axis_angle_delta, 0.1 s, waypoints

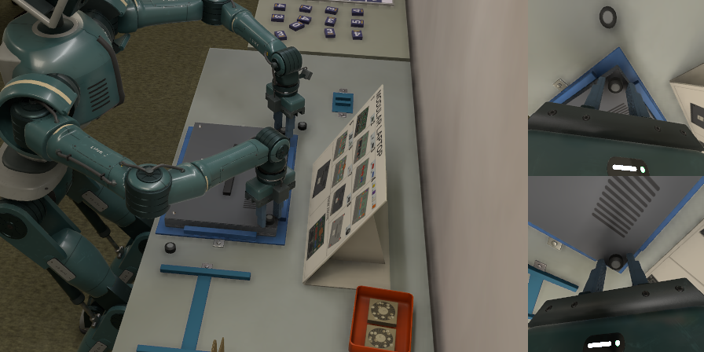R 535 -165 46, 0 0 -100, 66 75 0, 38. L 532 177 47, 0 0 -100, 67 -74 0, 38. Base. Camera 658 -1420 1220, -8 76 -64, 99 12 2

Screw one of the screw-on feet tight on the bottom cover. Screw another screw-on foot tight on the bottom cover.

right position: 0.0 0.0 0.1; rotation: 0.00 0.00 1.00 30.5
left position: -0.1 0.0 0.0; rotation: 0.00 -0.01 1.00 30.5
base: 0.0 0.0 0.0
